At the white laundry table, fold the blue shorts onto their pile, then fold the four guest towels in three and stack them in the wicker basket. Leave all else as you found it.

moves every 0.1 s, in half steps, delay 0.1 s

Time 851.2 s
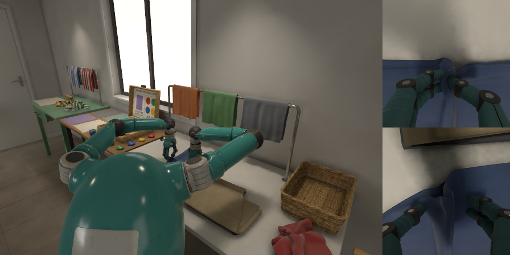C521 R506666501501600500434501425066t500458646i512541647m488541647e570599463 L467665535500600500566500575000t500508642i512493644m488493644e402599501

R498514501t500505500i500495500m500495500
R498514501t500506500i500495500m500495500
R498514501498500501500t500515497i500487498m500487498
R498512501t500504500i500497500m500497500
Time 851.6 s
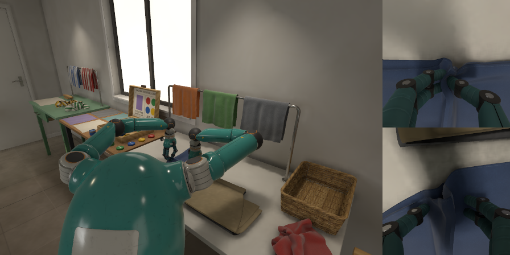C521 R506668502501600500434501425055t500464645i512536646m488536646e569600463 L467665535500600500566500575000t500508642i512493644m488493644e402599501

Rt500498500m500501500
Rt500492502i500504501m500505501
Rt500493501
hold
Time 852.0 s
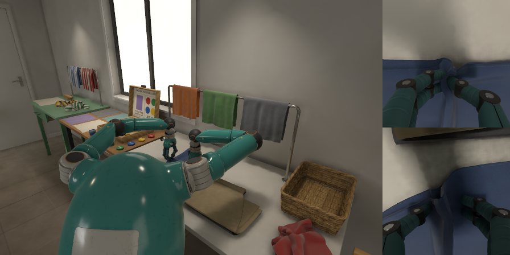C521 R505670502500600500434500425048t500467645i512532646m488533646e569601464 L467665535500600500566500575000t500508642i512493644m488492644e402599501

Rt500499500
R500502500
R500504500
R500506500i500501500
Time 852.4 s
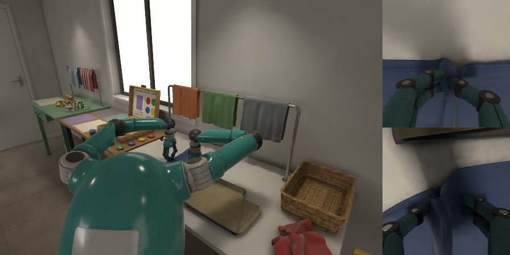C521 R506670502500600500434500425051t500464646i512533646m488533646e569601464 L467665535500600500566500575000t500508642i512493644m488492644e402599501

R500508500i500502500
Rt500501500
hold
R500508500i500501501m500500501
Rt500512498i500491499m500491499
Rt500525493i500481496m500481496
Rt500535486i500473492m500473492
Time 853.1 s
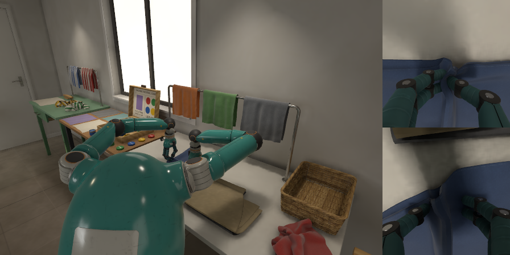C521 R505670502500600500434499425048t500466645i512532646m488532646e569601464 L467665535500600500566500575000t500508642i512493644m488493644e402599501

R501506502t500530487i500475492m500475492
Rt500517494i500483496m500483496
R500504500t500506500i500491499m500491499
R500506500t500501502i500496501m500496501
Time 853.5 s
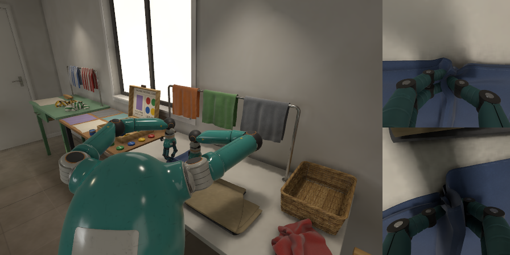C521 R505671502500600499434499425005t500491638i512513642m488513642e569601464 L468665535500600500566500575000t500508642i512493644m488493644e402599501

Rt500498503i500499501m500499501
Rt500497503i500500502m500500502
Ri500501501m500501501
Rt500495503i500503502m500503502
Rt500492503i500507502m500507502
Rt500491503i500508502m500508502
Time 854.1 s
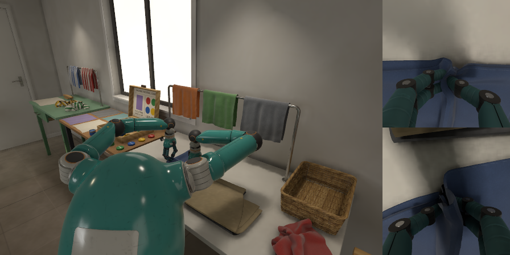C521 R505671502500600500434500425009t500486643i512513644m488513645e569601464 L467665535500600500566500575000t500508642i512493644m488493644e402599501

Rt500491502i500509502m500509502
Rt500491502i500509502m500509502
R502508499t500491502i500508502m500508502
Rt500492502i500508502m500508502
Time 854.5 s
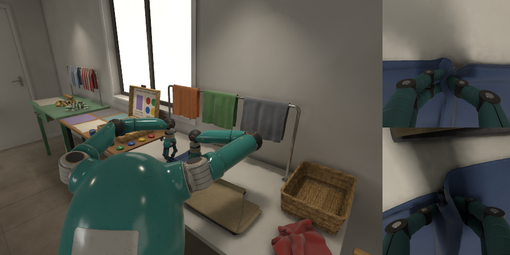C521 R505671502500600500434500425021t500480644i512518645m488518645e569601464 L467665535500600500566500575000t500508642i512493644m488493644e402599501

Rt500497501i500504501m500503501
Rt500510497i500494498m500493498
R502508499t500523491i500483495m500483495
Rt500531484i500476491m500476490
Rt500525487i500480492m500479492
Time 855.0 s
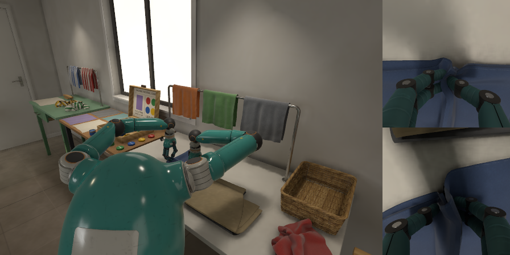C521 R505671502500600500434500425012t500486642i512516644m488515644e569601464 L467665535500600500566500575000t500508642i512493644m488493644e402599501

Rt500522488i500482493m500481492
R500506500
R500508500i500482493
Rm500482492
Rt500523487
hold
Ri500482492
hold
Rm500481492
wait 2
R500496500502500499500 L501488502
R500482500 L501476502500500497500
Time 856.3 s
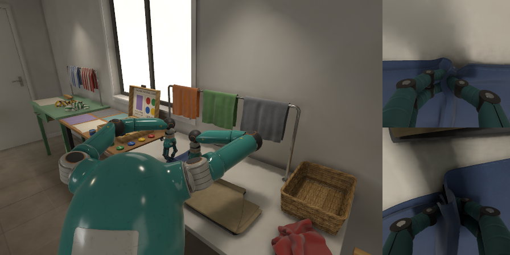C521 R505671502500600500434500425004t500490642i512511643m488510644e569601464 L467665535500600500566500575000t500508642i512493644m488493644e402599501

R500470500503500497500t500524486i500482492 L500466500
R500462500 L499462498503500497500
R500456500503500497500m500481491 L500458500t500476486
R500452500503500497500 L500454500503500497500
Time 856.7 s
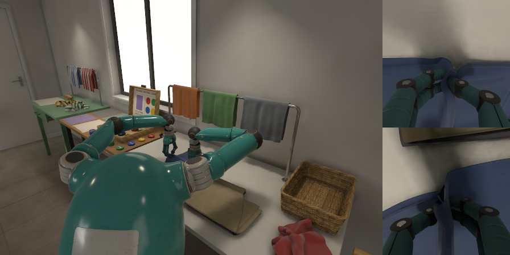C521 R505665502501600501434502425003t500490642i512510643m488510644e569599464 L468658535502600501566498575000t500508642i512493644m488493644e401596500

R499450498503500497500i500482492 L500452500503500497500
R499450498502500496500 L500452500503500497500
R500450500502500496500 L500452500i500521489
R498452501503500497500t500525486 L499454498502500499500
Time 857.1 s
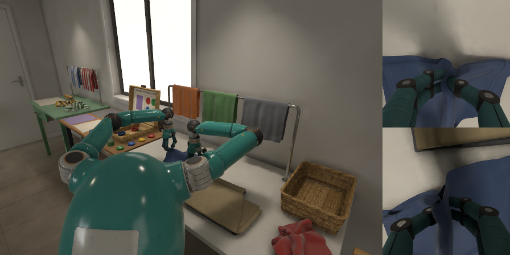C521 R505654502504600503434505425003t500489642i512509644m488510644e569595463 L468648535504600504566495575000t500508642i512493645m488492645e399590499

R500456500503500497500 L500456500503500497500
R500460500503500497500e497480497 L500460500503500497500t500476485
R500464500t500525485i500481491m500480491e496476495 L500466500
R500470500502500499500e496484498 L500472500502500499500
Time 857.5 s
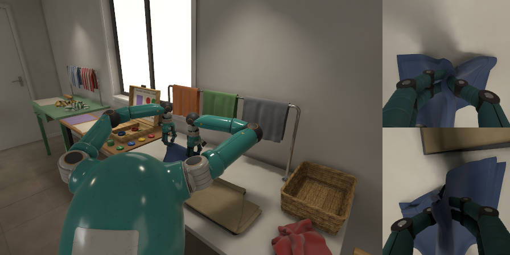C521 R505645502505600506434508425003t500490643i512510644m488510644e568591463 L468638535505600506566492575000t500508642i512493645m488492645e399586498

R500484500 L502484499
Rm500480490
L500500500
hold
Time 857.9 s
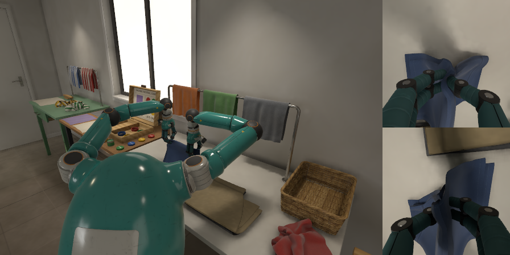C521 R505641502506600507434509425003t500490643i512510644m488510644e568589462 L468634535506600506566492575000t500508642i512493645m488492645e399584498

hold
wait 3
R499482498503500497500 L500482500503500497500
R499464498505500496500 L499464498505500496500
R499450498506500495500 L499450498506500495500
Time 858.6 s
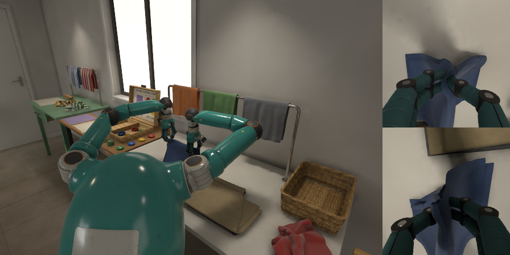C521 R505638502507599508434511425003t500490643i512510644m488510644e567588462 L468632535507599508566490575000t500508642i512493645m488492645e398583498

R499444498508500493500 L500446497508500493500
R499438498509500492500 L500438497509500492500
R499434498509500492500 L499434498509500492500
R499432498509500492500 L499432498509500492500
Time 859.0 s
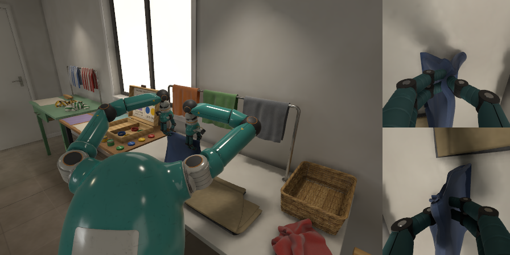C521 R505626502512598514435518426003t500490643i512509644m488510644e565583463 L468620535512598513565482574000t500508642i512493645m488492645e396578496

R499432498508500491500e483458496 L499432498509500492500
R497438500508500491500e482448489 L500436497509500492500
R497442500508500493500t500526485e484450485 L499442498509500492500
R499450498506500495500e487462488 L499450498508500493500
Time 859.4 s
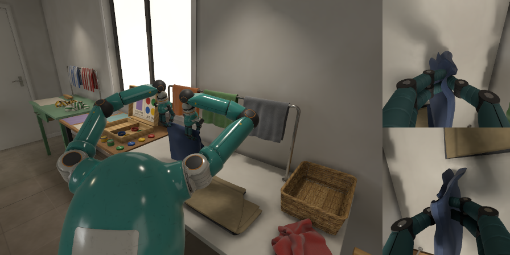C521 R505611502518596520437527427003t500490643i512509644m488510644e562575462 L468605535518596520564473572000t500508642i512493645m488492645e394571493

R499460498506502495500 L500460500505500496500
R500478500t500526484i500481491m500480490 L500476500503500497500
R500492500
Ri500480491
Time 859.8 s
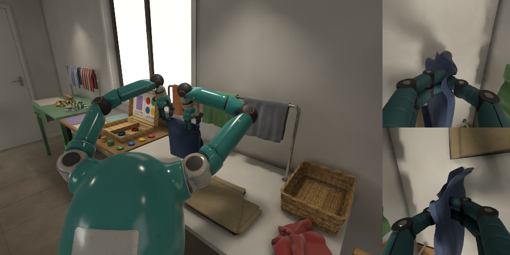C521 R505604502521595523437531429003t500490643i512509644m488510644e559569460 L468598535521595523563469571000t500508642i512493645m488492645e393568491

hold
Rm500479490
hold
hold
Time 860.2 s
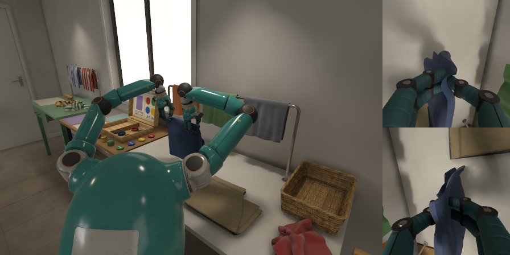C521 R505604502521595523437531429002t500490643i512509644m488510644e559569460 L468598535521595523563469571000t500508642i512493645m488492645e393568491

hold
hold
hold
hold
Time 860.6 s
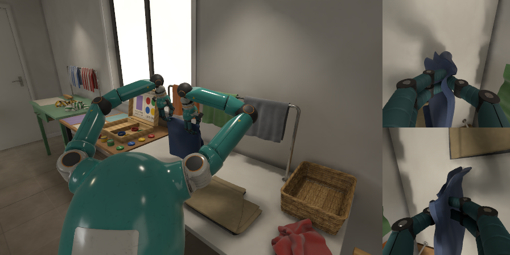C521 R505604502521595523437531429002t500490643i512509644m488510644e559569460 L468598535521595523563469571000t500508642i512493645m488492645e393568491

hold
hold
hold
hold
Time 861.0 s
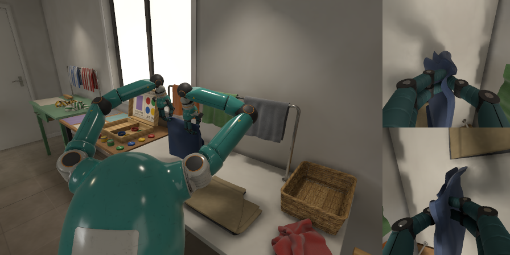C521 R505604502521595523437531429002t500490643i512509644m488510644e559569460 L468598535521595523563469571000t500508642i512493645m488492645e393568491

hold
hold
hold
hold
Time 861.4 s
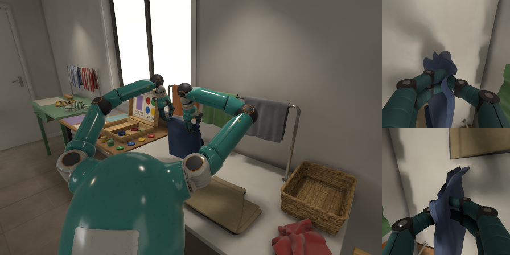C521 R505604502521595523437531429002t500490643i512509644m488510644e559569460 L468598535521595523563469571000t500508642i512493645m488492645e393568491

hold
hold
hold
hold
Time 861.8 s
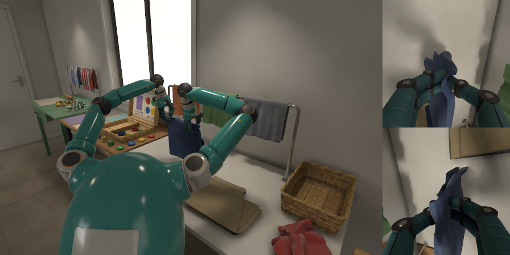C521 R505604502521595523437531429002t500490643i512509644m488510644e559569460 L468598535521595523563469571000t500508642i512493645m488492645e393568491

hold
hold
hold
hold
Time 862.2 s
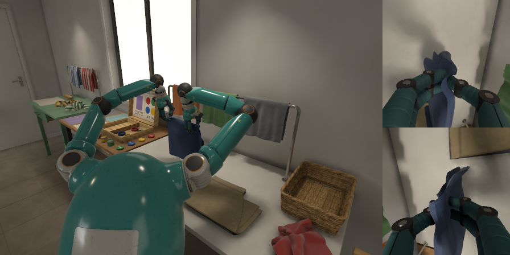C521 R505604502521595523437531429002t500490643i512509644m488510644e559569460 L468598535521595523563469571000t500508642i512493645m488492645e393568491

hold
hold
hold
hold
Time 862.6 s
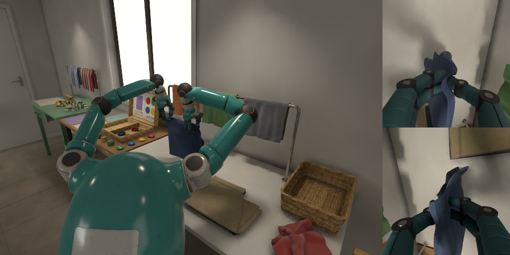C521 R505604502521595523437531429002t500490643i512509644m488510644e559569460 L468598535521595523563469571000t500508642i512493645m488492645e393568491

hold
hold
hold
hold
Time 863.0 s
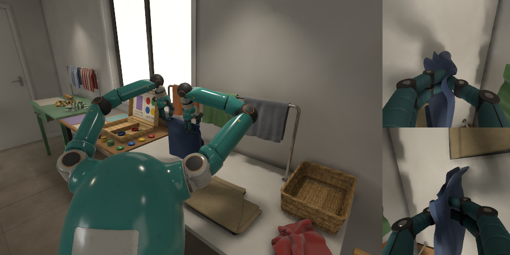C521 R505604502521595523437531429002t500490643i512509644m488510644e559569460 L468598535521595523563469571000t500508642i512493645m488492645e393568491

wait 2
B499500497
B497500488
B495501475
B492501461
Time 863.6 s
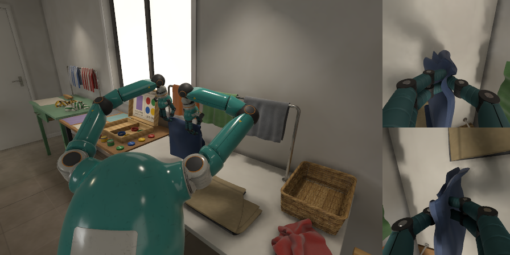C521 R507604500521595522435531430002t500490643i512509644m488510644e560569458 L471598534521595523564469570000t500508642i512493645m488492645e394568492

B489501450
B487501441
B485502433
B484502429
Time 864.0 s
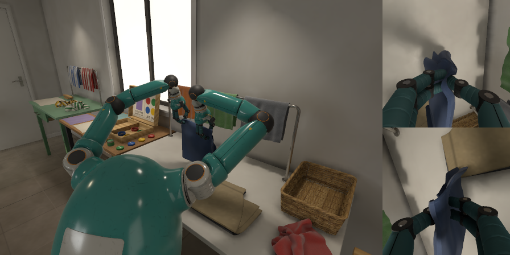C521 R523604484525595519425531442002t500490643i512509644m488509644e567569437 L492598523524595519575469559000t500508642i512493645m488492645e408568494

Ri500480490 B484502427
B484502426
B485502428
B486502435
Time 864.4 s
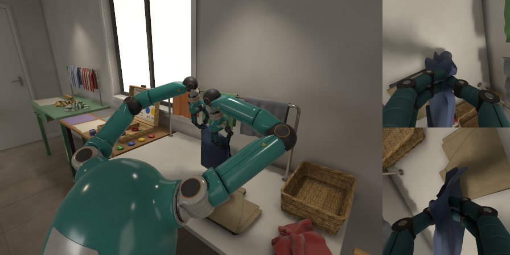C521 R539604457528595513414531460002t500490643i512509644m488509645e572569401 L518598502528595513586469540000t500508642i512493644m488492645e429568493

B487502442
B489501451
L500500500 B492500462
B495500475
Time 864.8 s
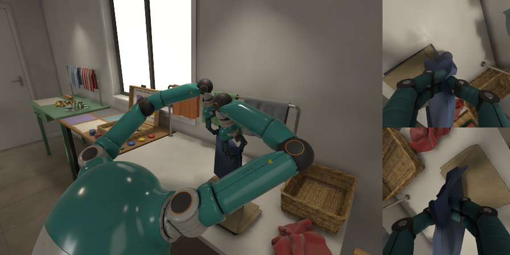C521 R547604435530595508408531475002t500490643i512509644m488509645e570569373 L534598483530595508592469525000t500508642i512493644m488492645e446568489

B497500488
hold
hold
hold
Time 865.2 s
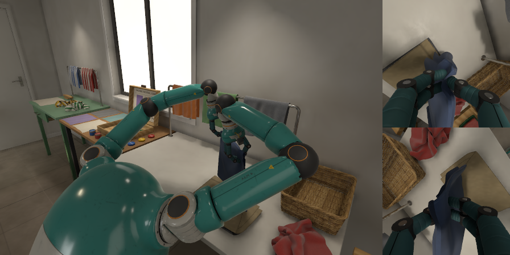C521 R548604431530595507408531478002t500490643i512509644m488509645e569569366 L537598479530595507592469522000t500508642i512493644m488492645e450568487

hold
hold
hold
L500500500
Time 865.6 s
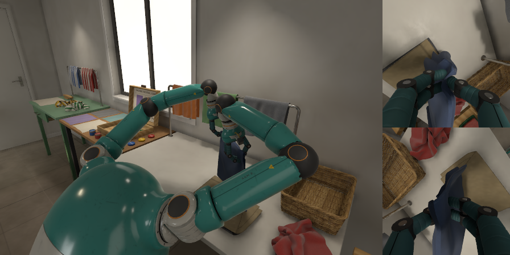C521 R548604431530595507407531478002t500490643i512509644m488509645e569569366 L537598479530595507592469522000t500508642i512493644m488492645e450568487

hold
hold
hold
hold
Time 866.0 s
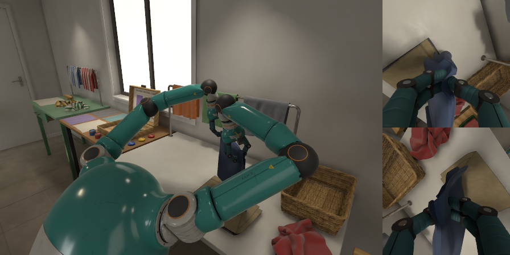C521 R548604431530595507407531478002t500490643i512509644m488509645e569569366 L537598479530595507592469522000t500508642i512493644m488492645e450568487

hold
hold
hold
hold
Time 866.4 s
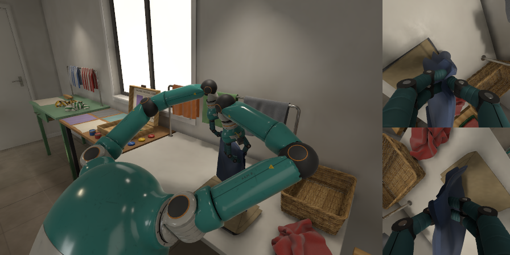C521 R548604431530595507407531478002t500490643i512509644m488509645e569569366 L537598479530595507592469522000t500508642i512493644m488492645e450568487

hold
hold
hold
hold
hold
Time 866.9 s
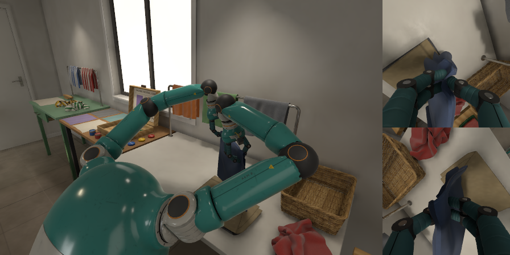C521 R548604431530595507407531478002t500490643i512509644m488509645e569569366 L537598479530595507592469522000t500508642i512493644m488492645e450568487

hold
hold
hold
hold
